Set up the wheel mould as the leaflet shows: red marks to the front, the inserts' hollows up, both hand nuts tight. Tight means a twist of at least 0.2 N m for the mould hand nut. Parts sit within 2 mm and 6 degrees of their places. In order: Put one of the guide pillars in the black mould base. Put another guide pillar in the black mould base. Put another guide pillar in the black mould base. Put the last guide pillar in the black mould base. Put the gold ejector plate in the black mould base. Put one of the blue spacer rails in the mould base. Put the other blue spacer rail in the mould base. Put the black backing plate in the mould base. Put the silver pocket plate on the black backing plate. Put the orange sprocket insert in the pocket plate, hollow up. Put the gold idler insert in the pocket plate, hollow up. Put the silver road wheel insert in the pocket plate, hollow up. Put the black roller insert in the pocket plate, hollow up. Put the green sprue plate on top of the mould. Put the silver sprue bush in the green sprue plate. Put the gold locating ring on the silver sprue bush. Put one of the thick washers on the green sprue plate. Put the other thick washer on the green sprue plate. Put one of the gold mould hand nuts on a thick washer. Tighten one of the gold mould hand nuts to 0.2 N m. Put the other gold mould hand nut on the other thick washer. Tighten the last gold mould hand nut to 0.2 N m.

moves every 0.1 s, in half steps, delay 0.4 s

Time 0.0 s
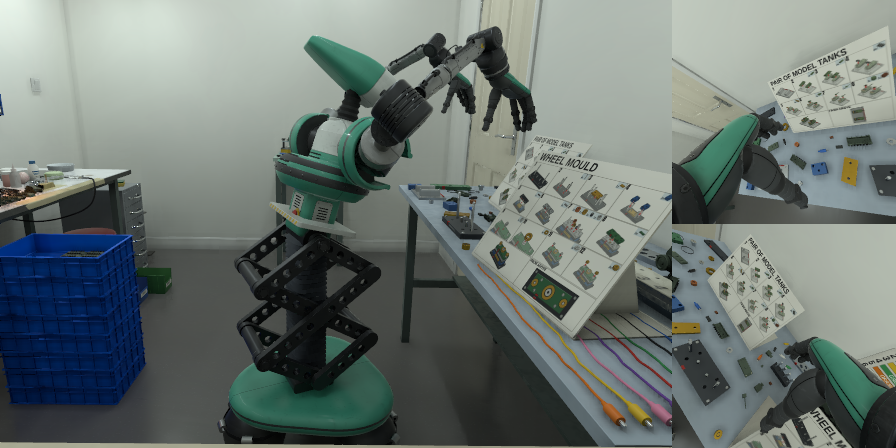C516 R611518537499600500591501542096t515488623i521606624m504606625r487607622l472604602e536508474 L605509626500600500409500458096t515512623i521394624m504394625r487393622l472396602e530490677

hold
L490500508
L477502521500502500500
L461502536500504500500
L446502549500506500500
L434504559500506500500
L428504566500508500500e434522567
L426504567500508502500e426524564
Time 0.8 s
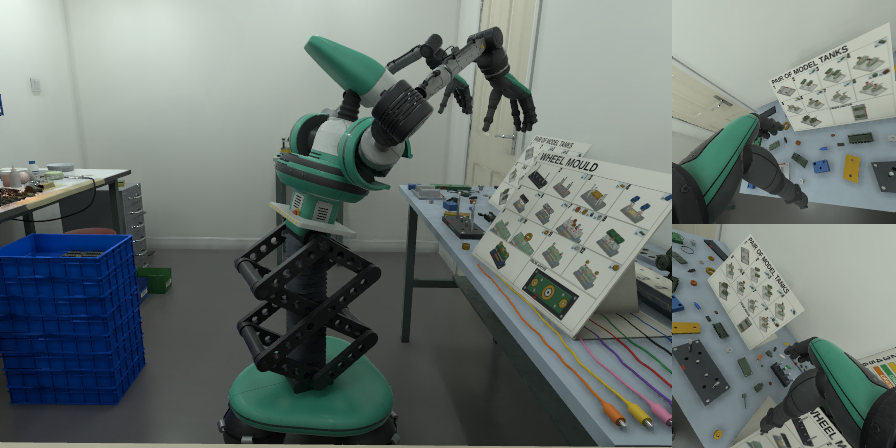C516 R611518537499600500591501542096t515488623i521606624m504606625r487607622l472604602e536508474 L600510630500600500409500459096t515512623i521394624m504394625r487393622l472396602e526491682

R498498500 L423504569500508502500
L423504569500508502500
L425504569500508500500
L425506569502508502500
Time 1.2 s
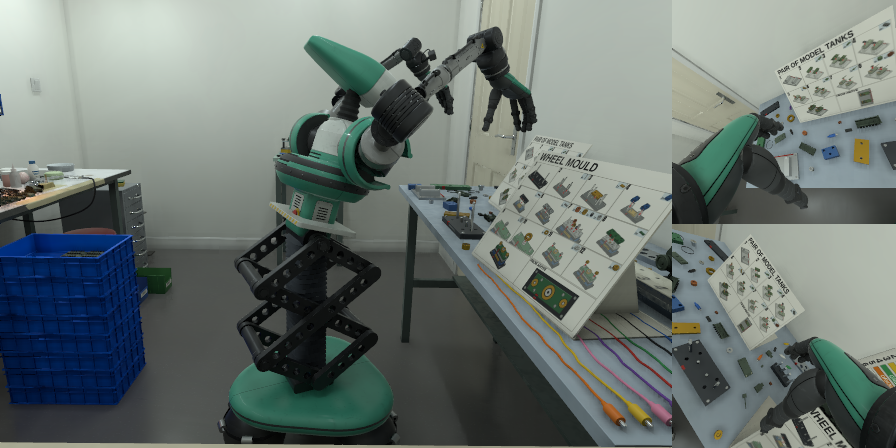C516 R611518537499600500591501542096t515488623i521606624m504606625r487607622l472604602e536508474 L585511644500600500407500464096t515512623i521394624m504394625r487393622l472396602e513496696

L423506569502506502500e417544533
L423504569500506502500e412546526
L423504569500508500500e416550518
L425506569500508500500e417554512
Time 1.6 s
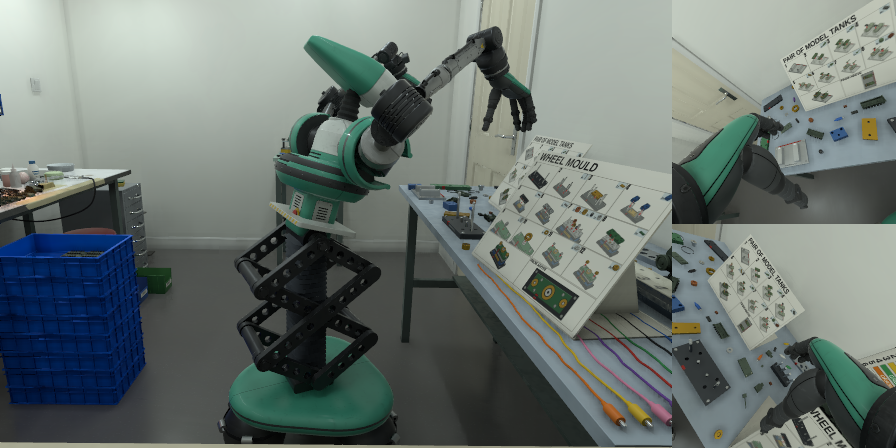C516 R611518537499600500591501542096t515488623i521606624m504606625r487607622l472604602e536508474 L569512659501600500405500470096t515512623i521394624m504394625r487393622l472396602e496506707

L425506569502508502500e417550504
L423504569502508502500
L423504569500508502500
L430506564500506500500
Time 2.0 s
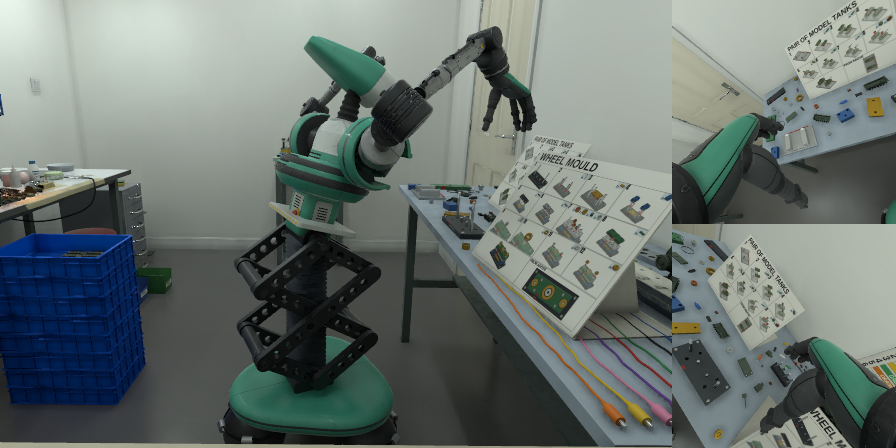C516 R611517537499600500591501542096t515488623i521606624m504606625r487607622l472604602e535508474 L553514674501600500403501475096t515512623i521394624m504394625r487393622l472396602e477517712

L438506558500506500500
L449502544
L464502533502504502500
L479500520
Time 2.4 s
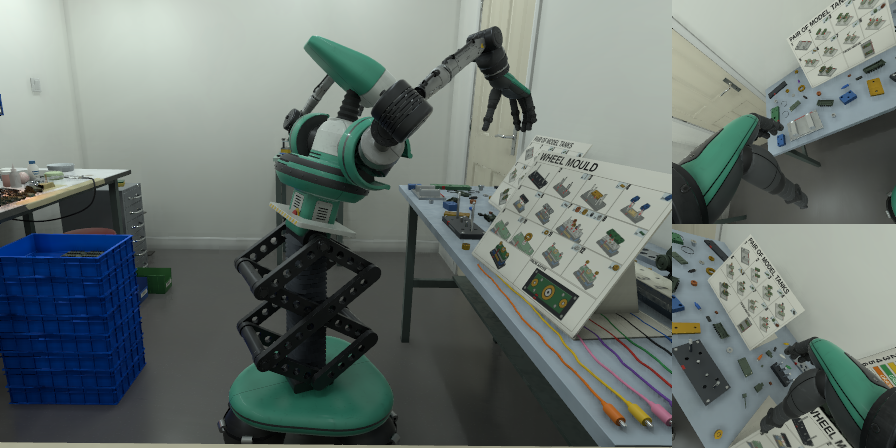C516 R611518537499600500591501542096t515488623i521606624m504606625r487607622l472604602e536508474 L537515688501600500402501480096t515512623i521394624m504394625r487393622l472396602e461528711

hold
L498500502500500500500
hold
hold
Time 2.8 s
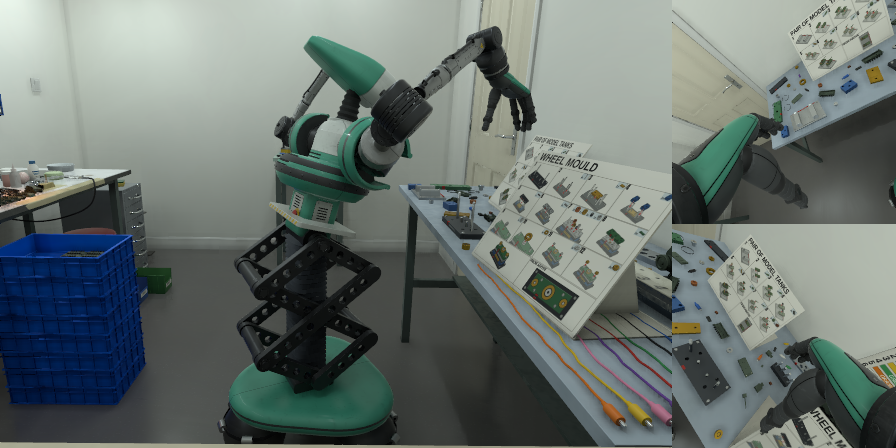C516 R611518537499600500591501542096t515488623i521606624m504606625r487607622l472604602e536508474 L528515696500600500401500483096t515512623i521394624m504394625r487393622l472396602e455533709

R500502500 L502500500
Re498494498 L502502500e493496496
Re495486495 Le485490493
R500500500e493478492 Le478484489
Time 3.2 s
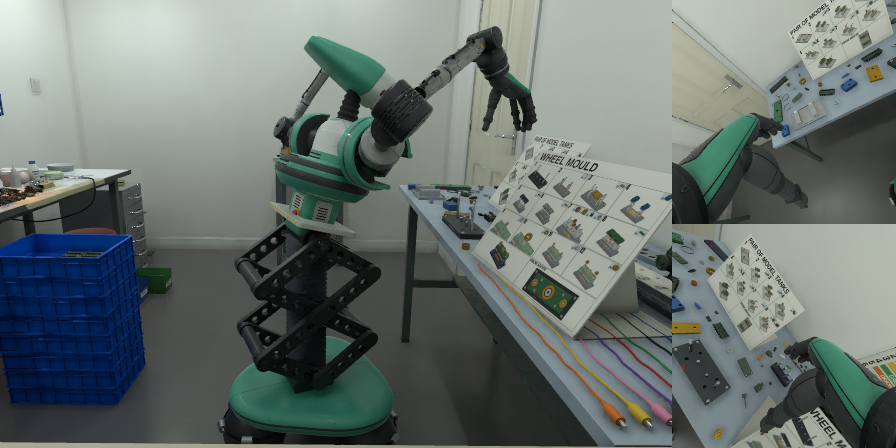C516 R611518537499600500591501542096t515488623i521606624m504606625r487607622l472604602e536508474 L528515696500600500401500483096t515512623i521394624m504394625r487393622l472396602e455533708

Re492474490 Le472482488
Re490468490 L500502500e469478485
Re490464490 L502502500e467474482
Re490462492 Le467472482
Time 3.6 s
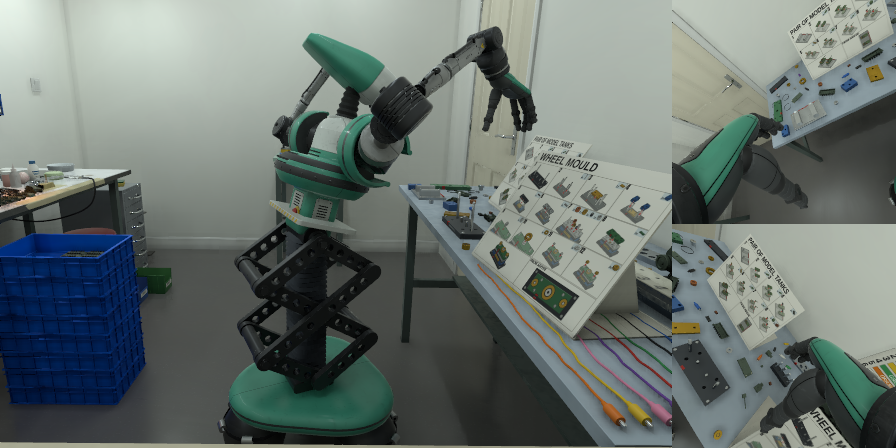C516 R611518537499600500591501542096t515488623i521606624m504606625r487607622l472604602e535506473 L528515696500600500401500484096t515512623i521394624m504394625r487393622l472396602e452531707

Re490462492 Le467472482
R500500500e490462492 Le471474483
Re490464492 L500498502e473474484
Re491468494 Le476476487
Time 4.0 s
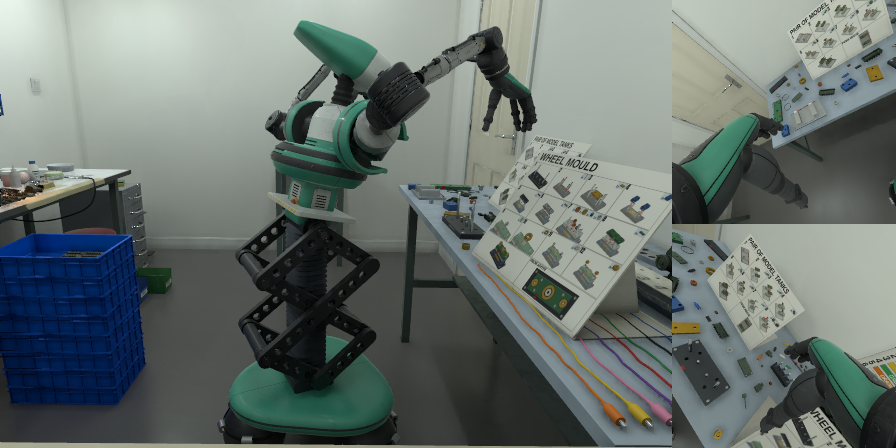C516 R611518537499600500591501542096t515488623i521606624m504606625r487607622l472604602e532498471 L528515696500600500401500484096t515512623i521394624m504394625r487393622l472396602e445526704

R500498500e493474496 L500500500500498500500e482480490
Re495480497 L500498500e487486493
Le493488494
hold
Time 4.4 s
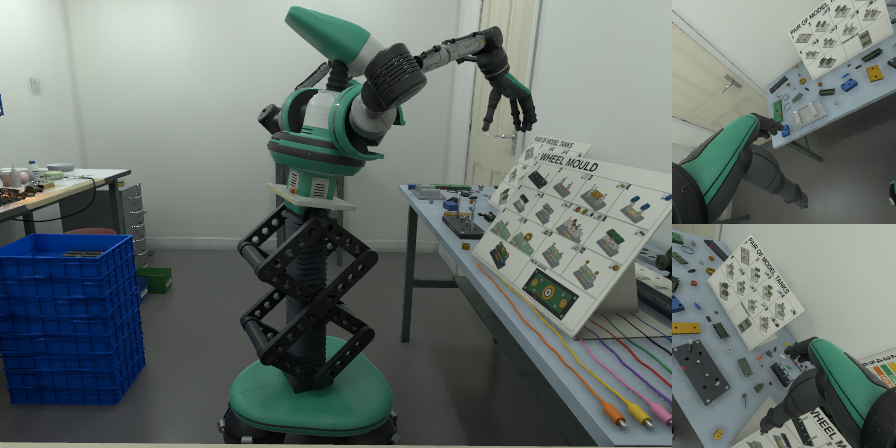C516 R611518537499600500591501542096t515488623i521606624m504606625r487607622l472604602e530490469 L528515696500600500401500484096t515512623i521394624m504394625r487393622l472396602e440520701

hold
hold
hold
hold
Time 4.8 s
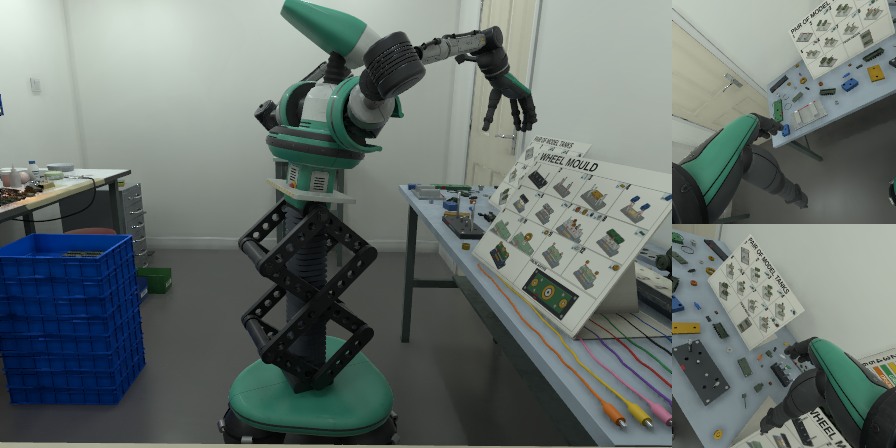C516 R611518537499600500591501542096t515488623i521606624m504606625r487607622l472604602e530487469 L528515696500600500401500483096t515512623i521394624m504394625r487393622l472396602e438517699

B500500499
B500503489
B501509472
B502513459
B502514456
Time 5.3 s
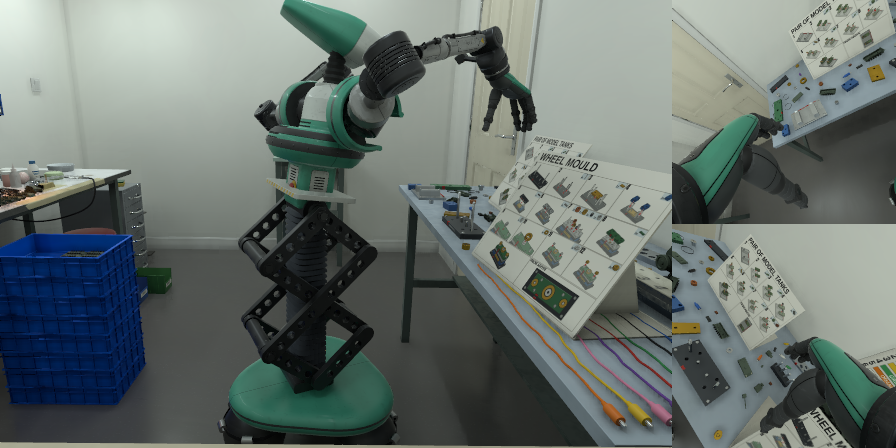C516 R611518538499600500591501542096t515488623i521606624m504606625r487607622l472604602e530487469 L528515696500600500401500483096t515512623i521394624m504394625r487393622l472396602e438518700

B501512464
B501506480
R501500494 B500504485
B500507475
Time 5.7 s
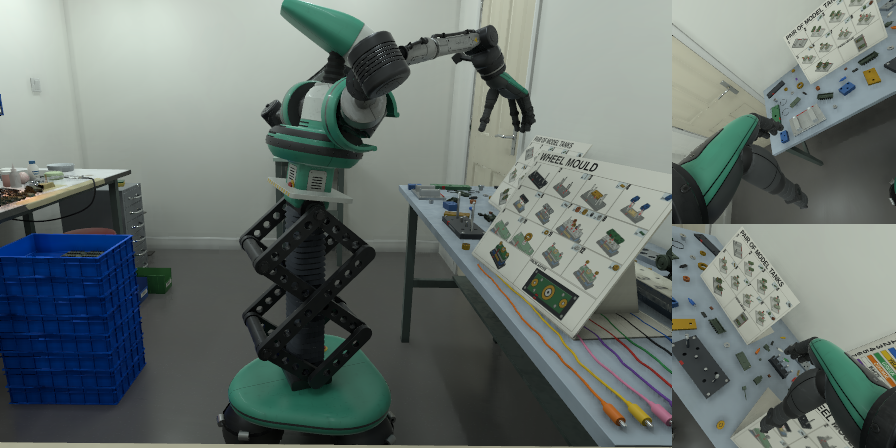C516 R605518530499600500594501533096t515488623i521606624m504606625r487607622l472604602e516487469 L537515696500600500400500492096t515512623i521394624m504394625r487393622l472396602e449518709

B500512461
B500514456
B500513461
B500508477
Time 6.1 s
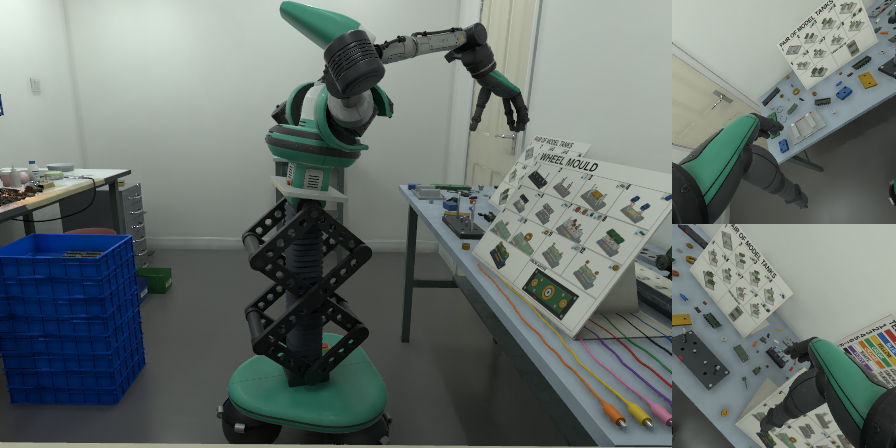C516 R601518525499600500596501527096t515488623i521606624m504606625r487607622l472604602e507487471 L544515695500600500400500499096t515512623i521394624m504394625r487393622l472396602e457518714

L502498494 B499504486
B499506478
B498511463
B498514456
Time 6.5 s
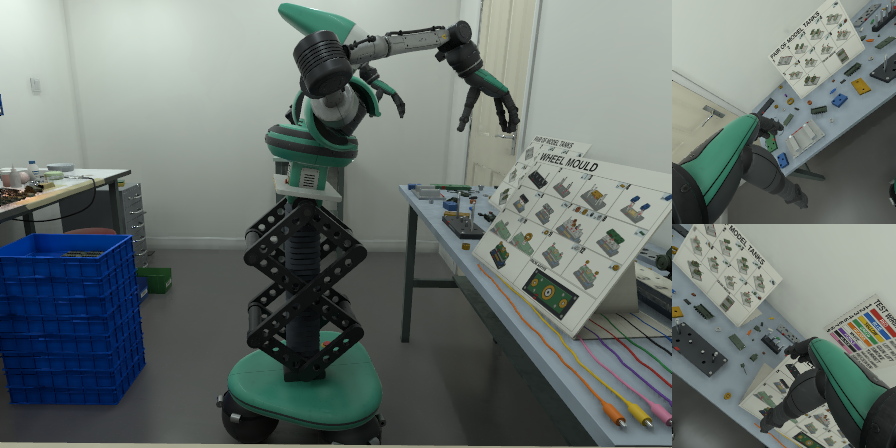C516 R591517518500600500599500515096t515488623i521606624m504606625r487607622l472604602e493487474 L555516694500600499401500511096t515512623i521394624m504394625r487393622l472396602e469518721

B498513460
B499509474
hold
hold
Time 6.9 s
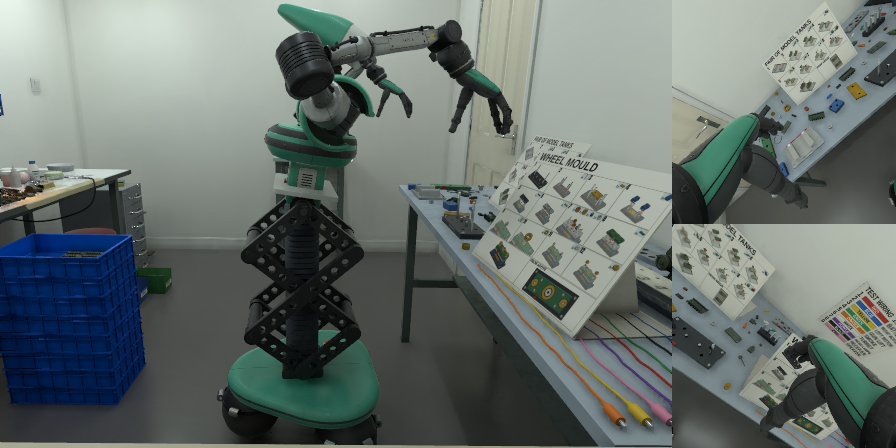C516 R583518511499600500600501507096t515488623i521606624m504606625r487607622l472604602e480487478 L562515689500600500402500519096t515512623i521394624m504394625r487393622l472396602e480518726

hold
hold
hold
hold
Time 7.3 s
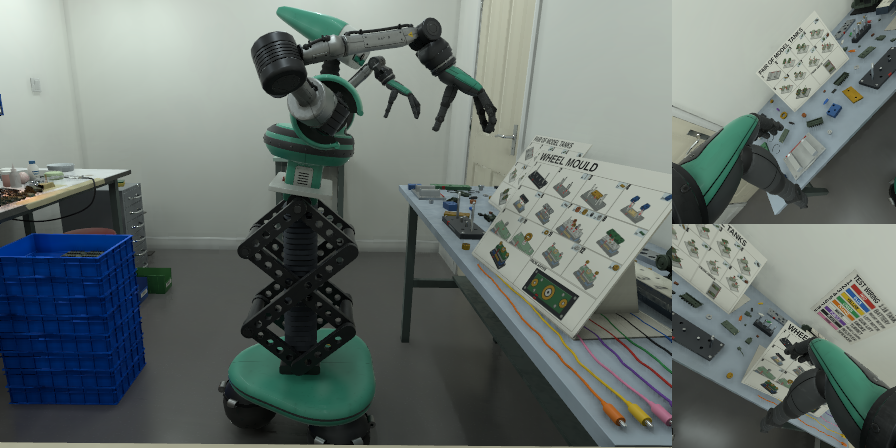C516 R577518510499600500600501501096t515488623i521606624m504606625r487607622l472604602e474487480 L567515689500600500403500525096t515512623i521394624m504394625r487393622l472396602e485518728

hold
hold
hold
Ri501500500r500494501l500499500
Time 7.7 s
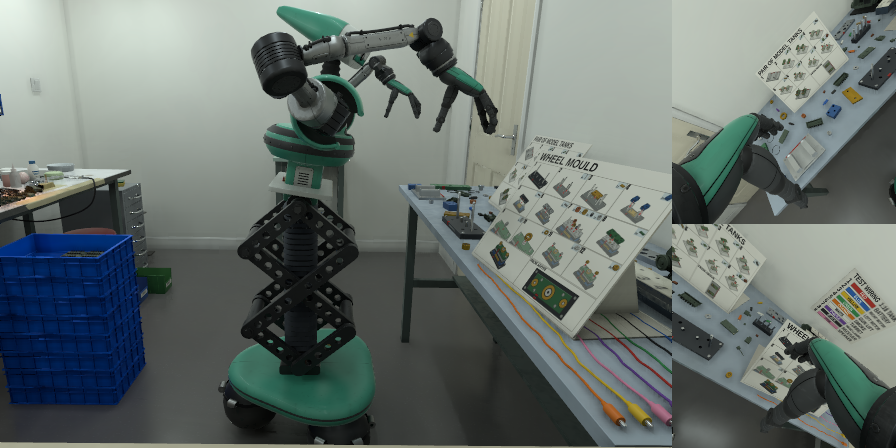C516 R577517509499600500600501501096t515488623i521606624m504606625r487607622l472604602e474487480 L567515688500600500403500525096t515512623i521394624m504394625r487393622l472396602e485518728

Ri502500500m501500500r500467498l502482507
Rm502500500r502438474l505451500
Ri502500500m502500500r502444453l507437474
Rr503469452l505456455
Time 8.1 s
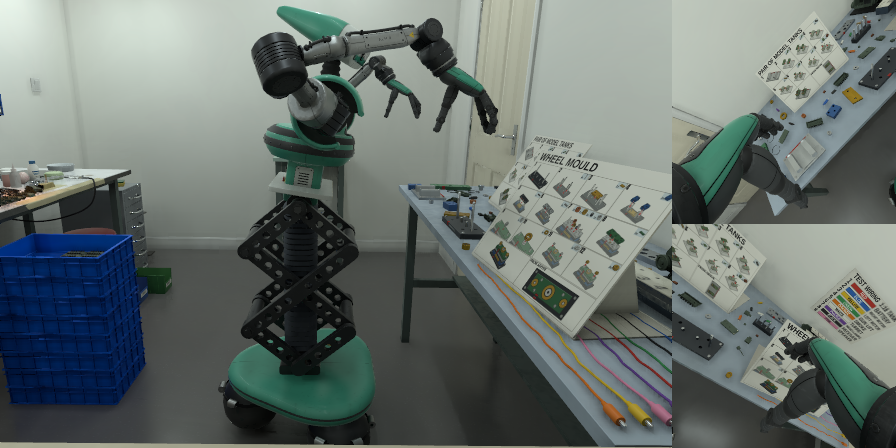C516 R577518509499600500600501501096t515488623i521606624m504606625r487607622l472604602e474487480 L567515688500600500403500525096t515512623i521394624m504394625r487393622l472396602e485518728

Rl503484459
hold
Rl501500496
R505504505t500505501i500492501m500495500r500501496l500500497
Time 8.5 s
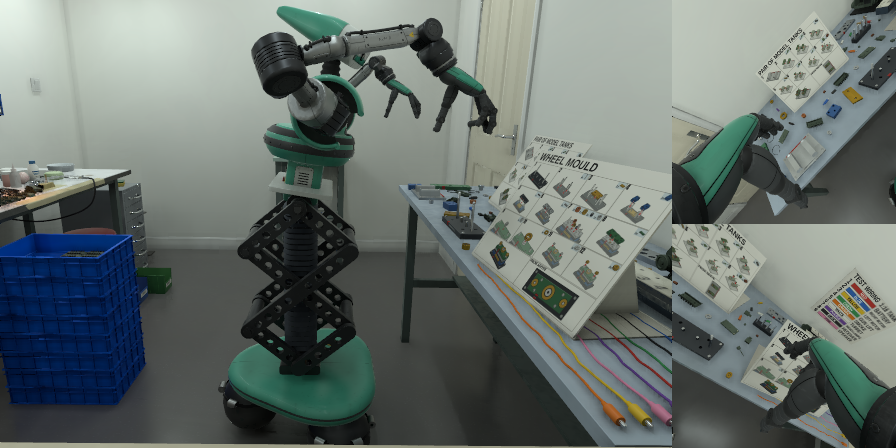C516 R577518509499600500600501501096t515488623i523605624m506606625r490542587l478544592e474487480 L567515688500600500403500525096t515512623i521394624m504394625r487393622l472396602e485518728

R517512515500502500500t500510501i500486501m500489500
R534522526500504498500t500511501i500486500m500488500
R549532539500504498500t500513500i500489500m500488500
R552534542500504498500t500512500i500488500m500488500
